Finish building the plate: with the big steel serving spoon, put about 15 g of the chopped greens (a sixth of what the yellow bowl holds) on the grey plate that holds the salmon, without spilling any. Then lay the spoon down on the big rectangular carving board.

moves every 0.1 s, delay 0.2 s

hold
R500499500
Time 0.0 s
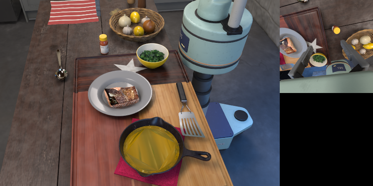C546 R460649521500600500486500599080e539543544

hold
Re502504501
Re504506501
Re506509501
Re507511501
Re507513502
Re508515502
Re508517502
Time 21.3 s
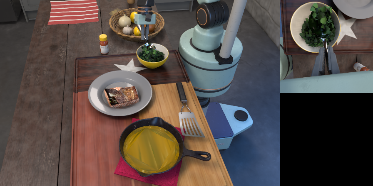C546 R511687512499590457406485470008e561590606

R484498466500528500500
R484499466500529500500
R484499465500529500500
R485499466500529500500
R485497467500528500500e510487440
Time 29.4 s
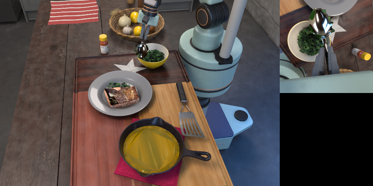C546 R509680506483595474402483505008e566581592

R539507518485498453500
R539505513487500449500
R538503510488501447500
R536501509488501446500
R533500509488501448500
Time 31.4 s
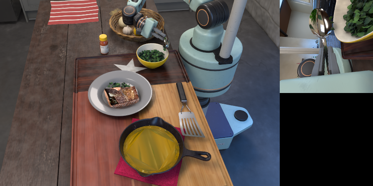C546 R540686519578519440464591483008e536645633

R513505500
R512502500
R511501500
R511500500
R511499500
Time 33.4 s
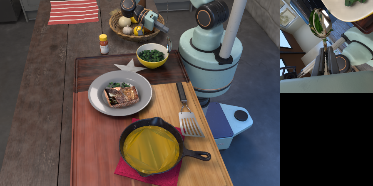C546 R543675516584529454498586551008e537611613

R511500500
R511499500
R509498500
R506494500
R501490500500499501500
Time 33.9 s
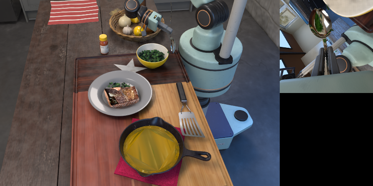C546 R547675516584529454498586551008e539610613

R491487500500498503500
R481486501500497505500
R476489501500497506500
R477491501500497505500
R485495500
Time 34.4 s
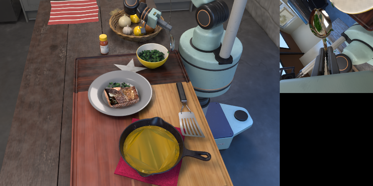C546 R545671516584532456494586551008e540608612

R492497500500499502500
hold
hold
hold
R508500500500501498500
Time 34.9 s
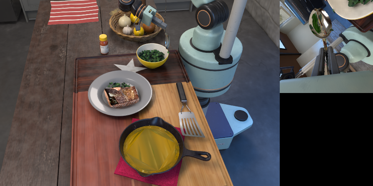C546 R540670516583536458490585551008e539607610

R516501499500502495500e503504508
R525503499500504493500
R529505499499505491500
R524509499499505493500
R515513500500503495500
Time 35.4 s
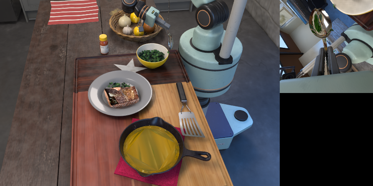C546 R545670516584531455495586551008e540607612

R504512500
R496509500
R491505500
R489502500
R488501500
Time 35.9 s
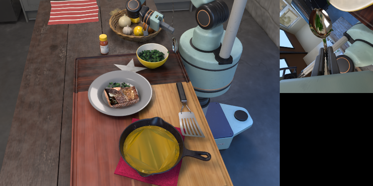C546 R549674516584526452502586551008e540610614

R488500500
R485498500
R482497500501498501500
R477494499504494501500
R473491497506489502500
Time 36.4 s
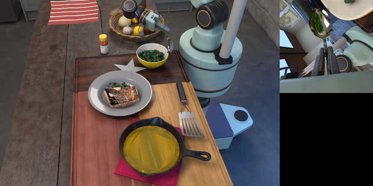C546 R544675516584527452502586551008e537612613

R474490497508488503500
R478491497507488503500
R486494498505492502500
hold
hold
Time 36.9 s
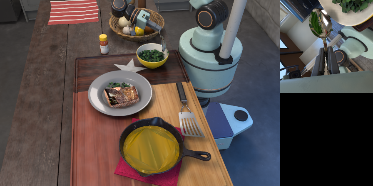C546 R534672515588533467492581558008e531610605

hold
hold
R500510500
R500520501e490513503
R500527501e487517503
R500527501e488516503
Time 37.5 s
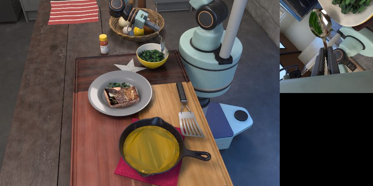C546 R533672515589533469490580559008e529611602

R500523500e489514501
R498520499
R496516499
R493513499
R491510499500499502500
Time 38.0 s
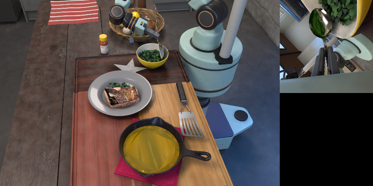C546 R532682515589533469490580559008e524617603

R487508499500498503500
R485506498500496506500
R482505499500494508500
R482505500499491513500
R482504501498488517500
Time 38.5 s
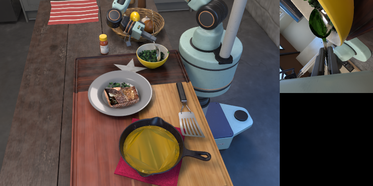C546 R528686515589535471487580558008e521620601

R483504502497484523500
R484505503496480527500e508480485
R485506503495477532500e513474486
R486506504495475535500e520469489
R487505505494473538500e527463492
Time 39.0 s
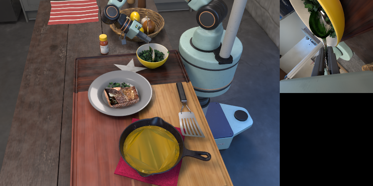C546 R521688516582556485458575552008e521615595

R487505504493472540500e534461496
R487504503491471541500e541461501
R488504502490471542500e547462507
R490503501489473540500e550466514
R492501501487476538500e551472520
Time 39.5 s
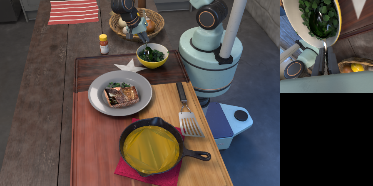C546 R516691517545589503412543522008e531602592

R495499500485480533500e550480526
R497498500484483529500e547488531
R500496500484487523500
R503495499484491517500
R505494499484495509500
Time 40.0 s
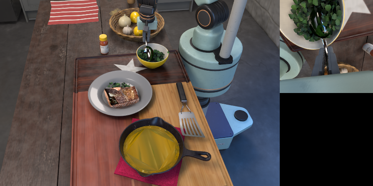C546 R513692518494600494401493488008e551591599

R507493500484498502500
R507493501485500496500
R508493501487502492500
R508494500489502488500
R507495500490503486500
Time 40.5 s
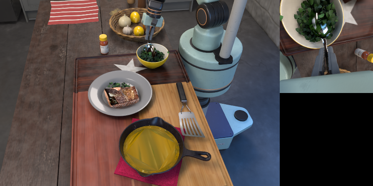C546 R514690518482594472404477484008e560596614

R507495500492503482500
R507496500493503481500
R506497500496502485500
hold
R502499500499500496500
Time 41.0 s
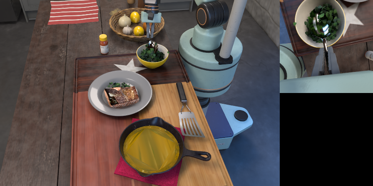C546 R517688518499591459401494490008e556609625

R501499500
hold
hold
hold
hold
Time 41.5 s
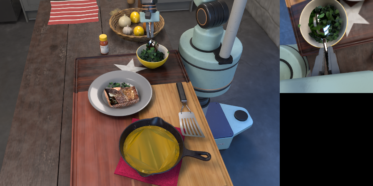C546 R518687518506590457400502491008e554612627

hold
R499500498500501502500
R497500496499502503500
R493501491498505505500
R490500486497507506500
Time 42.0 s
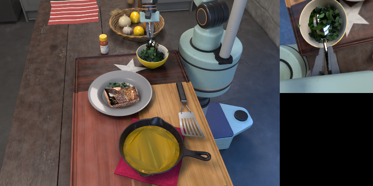C546 R518687517505590457400501491008e554612627

R485500480497511507500
R481500473497514508500
R477500466498519507500
R474499460499522506500
R471498456500525503500
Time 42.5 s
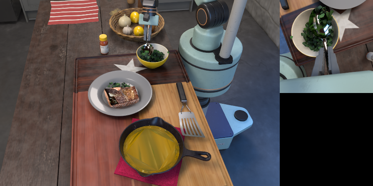C546 R512688511491589455400492504008e555604620

R470498453501526502500
R469498452501527500500e502460407
R469497453502527500500e496474416
R470496454501526500500e492485427
R472496457501525501500e491492434
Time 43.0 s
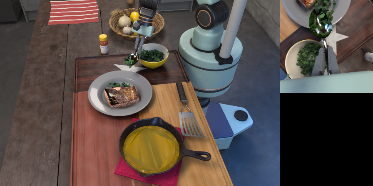C546 R500688493474589462408489537008e555584588

R476497462501522501500e494495441
R480498468501519501500e494498451
R485503476501514500500e492502463
R489508483502510500500
R493509492513504501500
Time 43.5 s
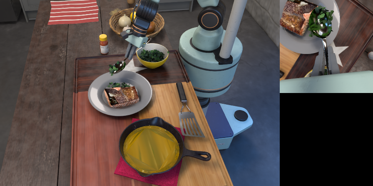C546 R490687479464589473423488562008e551580562

R494505499526499503500
R495500504537494506500
R494495505543490509500
R493492505545485514500e484517449
R491490504547480519500e489517448
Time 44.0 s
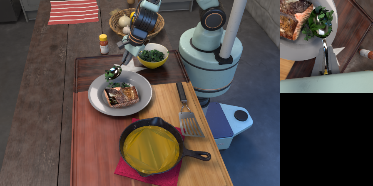C546 R486690476461592500426469559008e544583550

R490488502547475523500e495516449
R489485500546472526500e500514452
R490483497544468527500e504512458
R491481494543466528500e506510464
R493482492540465527500e506508472
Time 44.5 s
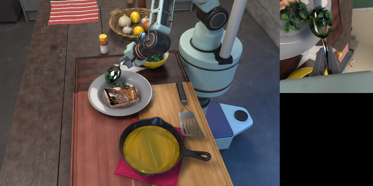C546 R482686477433565536431428503008e540589530

R495483490536466525500
R497485489531469521500
R499487489526473518500
R500489490521478514500
R501490492515483511500
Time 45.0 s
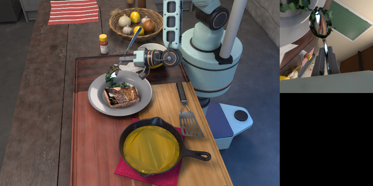C546 R480680474406524524466425443008e542592519

R500490496507492505500
R500491499499501499500
R499491502491511493500
R499492504486518489500
R498492505481523485500
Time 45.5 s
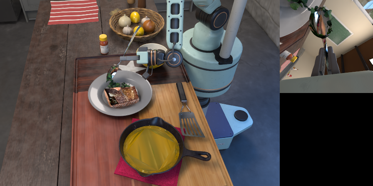C546 R479676471401510508487435425008e544591518

R499494504477526482500
R501495503473529480500
R502497502471530478500e496496515
R504500501470530477500
R504501500471529477500
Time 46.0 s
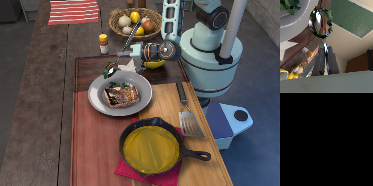C546 R479673473411533531456424452008e546589522

R505503499471527478500
R506504497473525479500
R504504498479519485500
R503502498488511491500
hold
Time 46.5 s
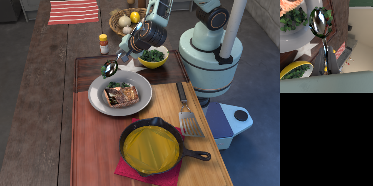C546 R481674473444574539424436511008e543588528

hold
hold
hold
hold
hold
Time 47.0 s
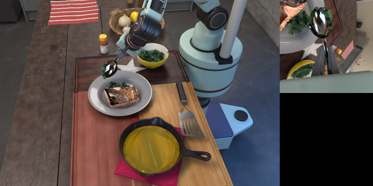C546 R481675472451579536422442521008e542588530

R504499506499496499500
R508499513498491497500
R514497526497483493500e523477538
R520495536496477490500e539470550
R525495543496472487500e557465550
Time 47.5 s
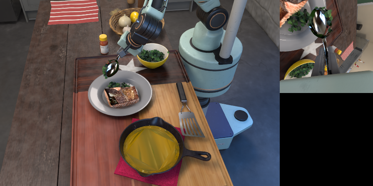C546 R482675475450580533420443517008e543587532

R528495547496470485500e573465541
R531495547498471483500e575471530
R532496547501472482500
R533497547504474480500
R536498547508478477500
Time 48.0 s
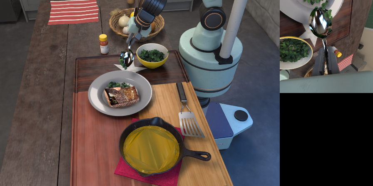C546 R493673492459590511409460487008e566574549

R539498547511485474500
R539496541514499473500
R537493534517513473500
R534490525520527475500
R530489519523536476500
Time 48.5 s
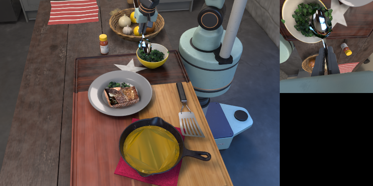C546 R508673510487598515406493465008e583570551

R529487514525542478500
R529486511526544478500
R529485509526545479500
R528484507526545479500
R527484505526544479500
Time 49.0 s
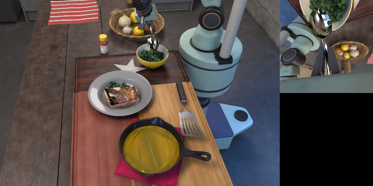C546 R520668516533587537406528518008e563575555

R526485502526543479500
R523488501523539481500
R519491500519533484500
R513496500513523489500e487507507
R509500500508515493500
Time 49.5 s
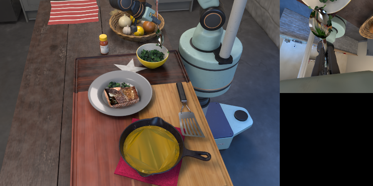C546 R531663517575560529444534576008e548581554

R505505500
R505509501
R507511503501501500500
R511512505
R514508506
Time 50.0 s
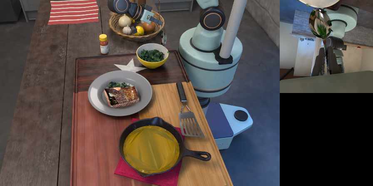C546 R534664517584551520461530587008e544583556

R517504507
R517501507
R517499508
R512496507498500499500
R505492506494500497500
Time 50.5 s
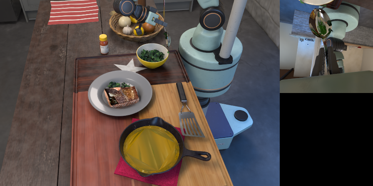C546 R540667520584551520461530587008e547581557

R494495506486500493500
R485501507477500490500
R484504506479500491500
hold
hold
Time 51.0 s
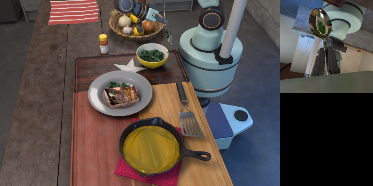C546 R540666522587548512464546581008e549581559

hold
hold
hold
Re496503506
Re494505512
Re492507516
